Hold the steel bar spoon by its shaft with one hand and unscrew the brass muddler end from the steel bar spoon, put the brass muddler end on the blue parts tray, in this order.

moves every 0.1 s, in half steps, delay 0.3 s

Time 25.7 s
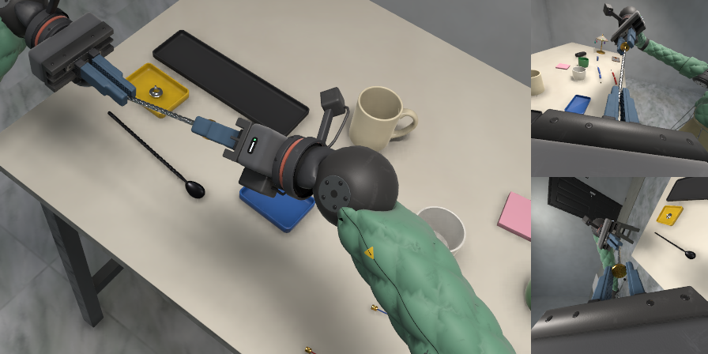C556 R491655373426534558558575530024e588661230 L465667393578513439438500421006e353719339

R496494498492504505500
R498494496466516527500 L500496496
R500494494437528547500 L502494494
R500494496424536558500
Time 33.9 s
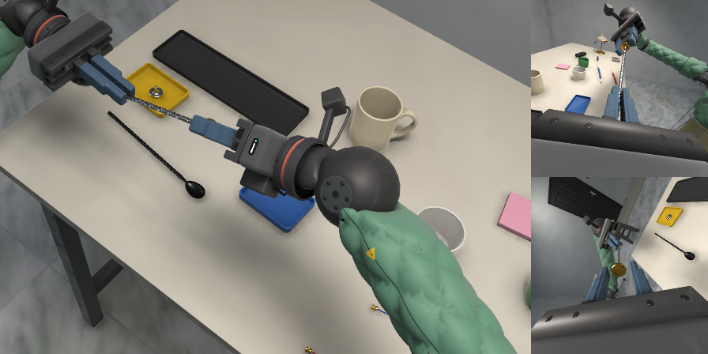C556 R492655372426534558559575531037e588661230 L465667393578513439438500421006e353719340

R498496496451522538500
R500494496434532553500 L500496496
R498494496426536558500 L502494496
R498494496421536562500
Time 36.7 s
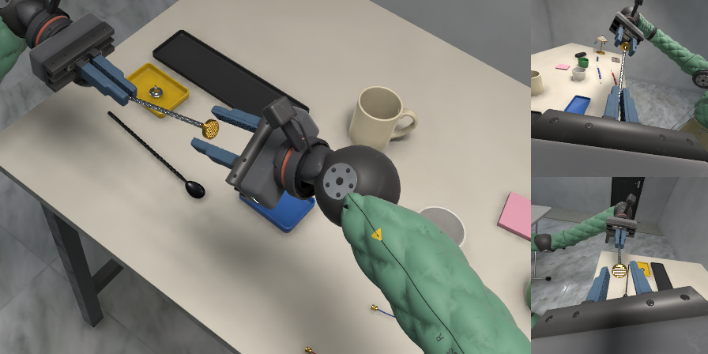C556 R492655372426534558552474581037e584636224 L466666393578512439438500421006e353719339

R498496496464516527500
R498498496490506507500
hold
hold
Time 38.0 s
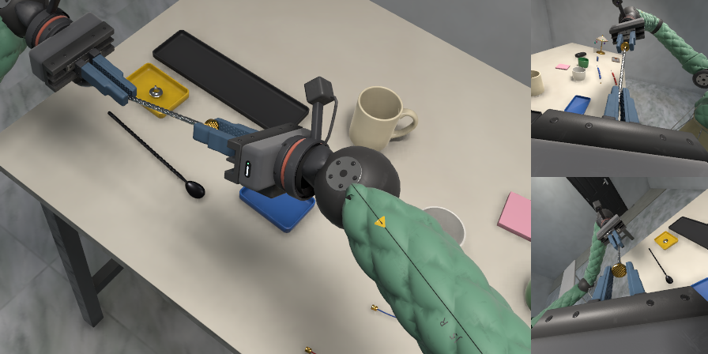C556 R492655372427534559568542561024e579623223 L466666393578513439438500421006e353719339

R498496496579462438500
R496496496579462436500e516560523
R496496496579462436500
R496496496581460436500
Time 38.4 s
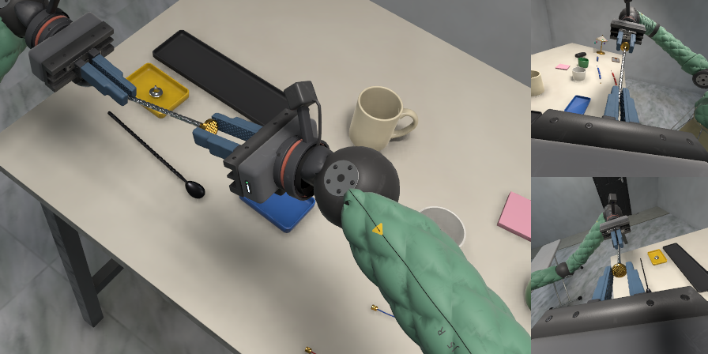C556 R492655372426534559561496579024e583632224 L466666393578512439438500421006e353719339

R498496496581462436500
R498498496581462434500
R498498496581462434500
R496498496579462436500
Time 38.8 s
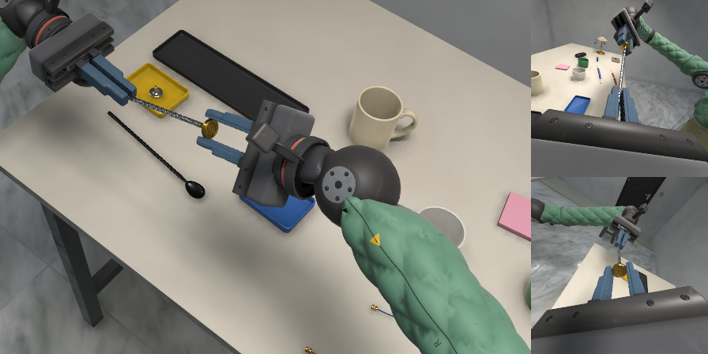C556 R492654373426534559526435571024e586643226 L466666393578512439438500421006e353719339

R496498496579462434500
R498496496579462436500e501522518
R498496496579462434500
R498498496581462436500 L496496498
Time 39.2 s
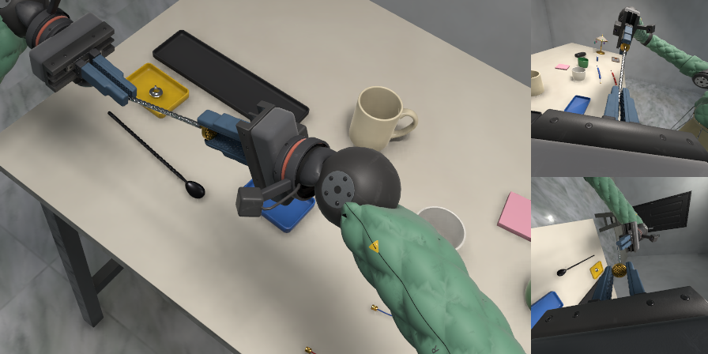C556 R492654372426534559465407510024e587649227 L466667393578513439438500421006e353719339

R496498496581462436500
R498496498581464436500 L496496500
R498496498581464436500
R500496496581462434500e499514514
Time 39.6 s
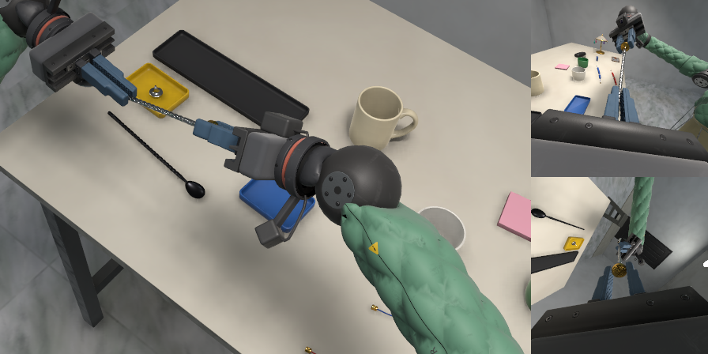C556 R492655372426534558434446447024e588654228 L466667393578513439438500421006e353719339

R498496496581462434500 L496496498
R498496496583462433500
R498496496583462435500
R500496496581462436500 L494496498
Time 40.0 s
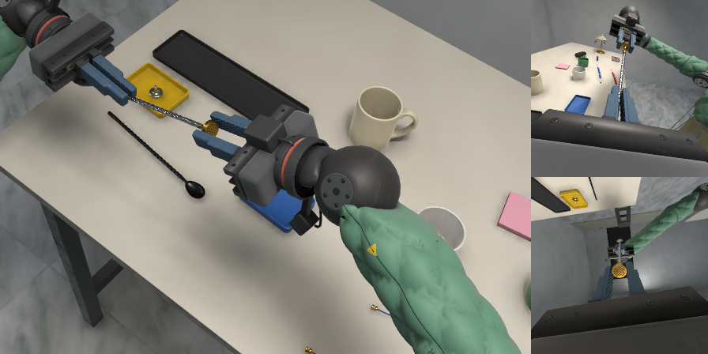C556 R492654372426534558445520419024e588656229 L466667393578513439438500421006e353719340

R500496496581462434500
R498496498581462434500 L494496500
R500496498581462434500e499512514
R500496496579462436500
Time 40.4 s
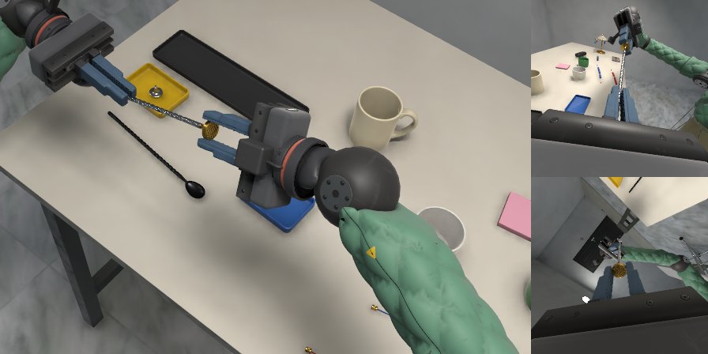C556 R492655372426534558492581443024e588658229 L465667393578513439439500421006e353719340

R500496496579462436500
R500496496555476456500 L494496500
R500496496521492482500
hold
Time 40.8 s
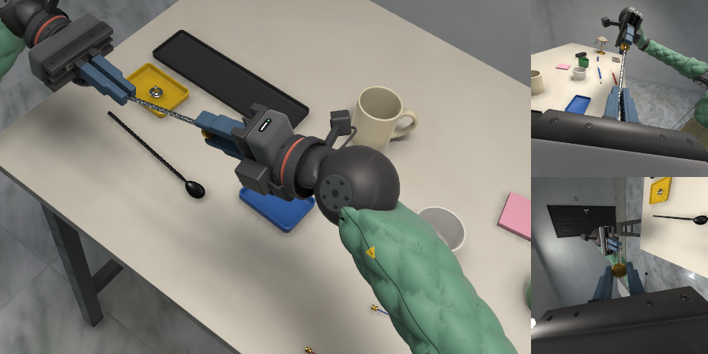C556 R492655372426534558544590503024e588661230 L465667393578513439439500421006e353719339

hold
R498496498500500500500
hold
R498496496
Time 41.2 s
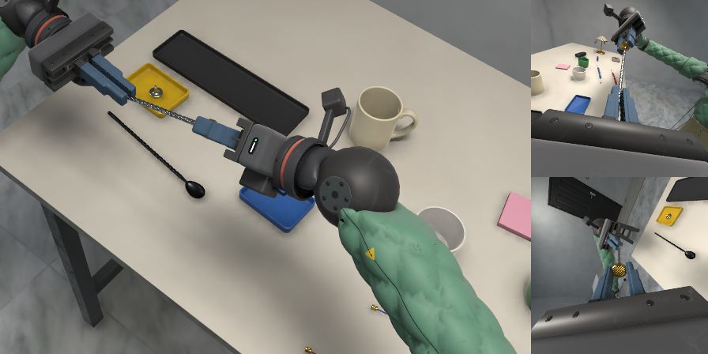C556 R492655372426534558558575530024e588661230 L465667393578513439438500421006e353719340

hold
L496496498
hold
R498496498500500500500
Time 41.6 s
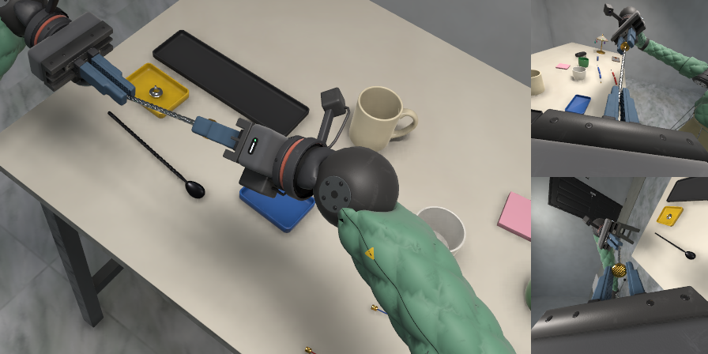C556 R491655372426533558558575531024e588661230 L465667393578513439438500421006e353719340

hold
hold
R498496496
R498496496500500500513
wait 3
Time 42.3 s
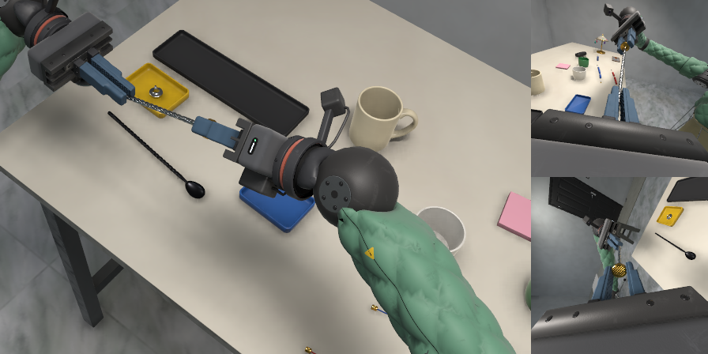C556 R491655373426533558558575531024e588661230 L465667393578513439438500421006e352719340

R498496496490504505500
R500494496466516525500 L500496496
R500492496443526542500
R500494496430532554500 L500494494
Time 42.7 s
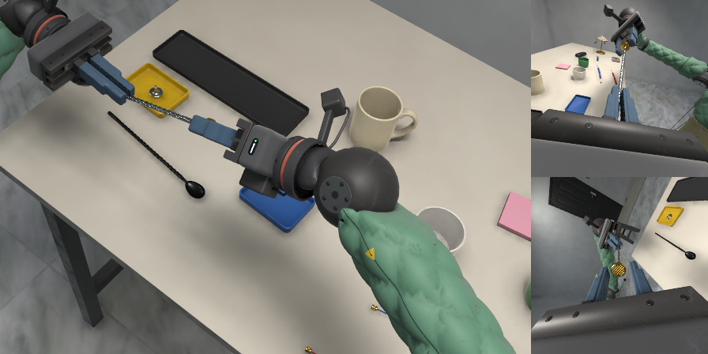C556 R492655372426533558558575531037e588661230 L465667394578513439438500421006e352719340

R498496498424536560500 L500494496
R496496498421538564500 L500494496
R496496498421538564500e498494506
R498496496419538564500
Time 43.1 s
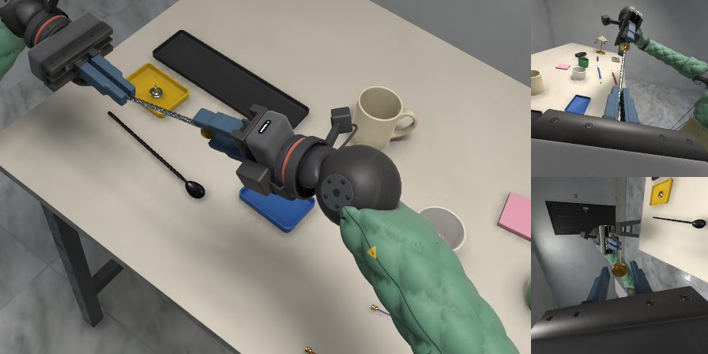C556 R492655372426535558536593491037e588660229 L465667393578513439438500421006e353719340

R498498496417538565500
R498496498419538564500
R498496498419538564500e497492510
R498496496419538564500
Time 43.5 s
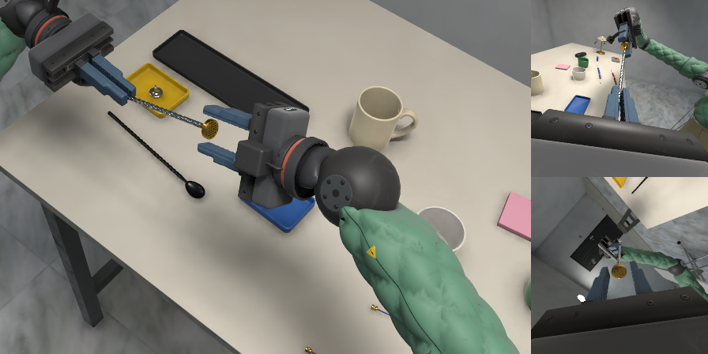C556 R492655372426534558482574435037e588658229 L465666393578513439438500421006e353719340

R498496496419538564500
R498494496419538564500
R498496498421538562500
R498496498419538564500 L498496498
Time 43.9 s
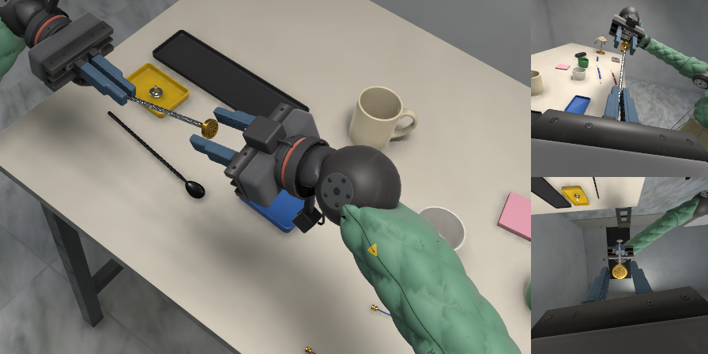C556 R492655372426534558440507420037e588656228 L465666393578513439438500421006e353719340

R496496496419538564500e496484506
R496496496419538562500
R498496498419538562500
R498496498419538564500
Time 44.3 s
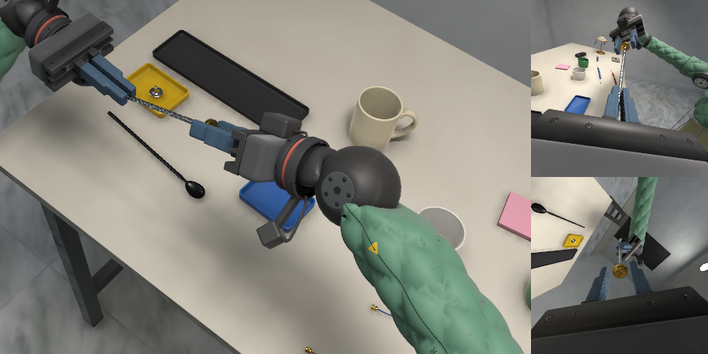C556 R492655372426534558437435458037e587652227 L465666393578513439438500421006e353719340

R498496496421538564500
R498496496419538564500e492472505
R498496496419538562500
R498496498419536562500
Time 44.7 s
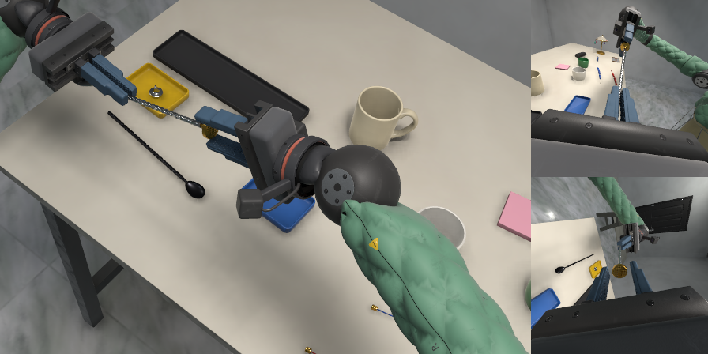C556 R492655372426534558475406523037e587647226 L465666393578513439438500421006e353719340

R496494496419538564500
R498496496421538562500e486456505
R498496496419538564500
R498498496419538564500
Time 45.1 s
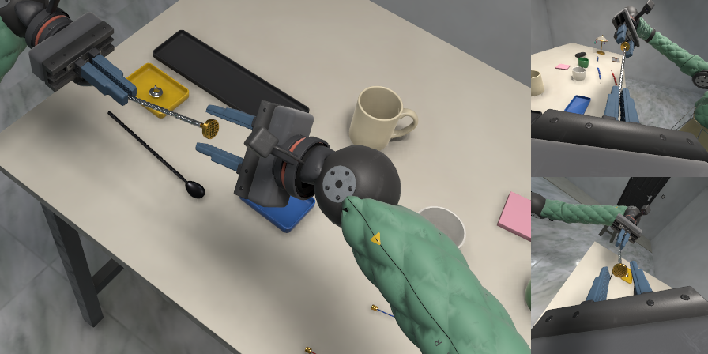C556 R492654372426534558529439573037e585639225 L466666393578513439438500421006e353719340

R498498496419538562500
R498496498445524542500
R498496498477510518500
hold
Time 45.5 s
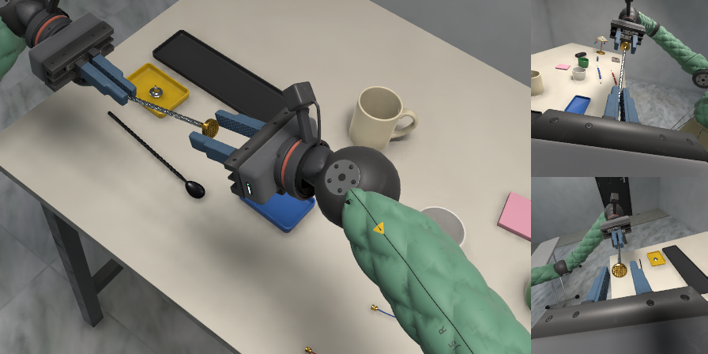C556 R492655372426534558565512575037e581627223 L466666393578513439438500421006e353719339

hold
hold
hold
R496494496500500500463
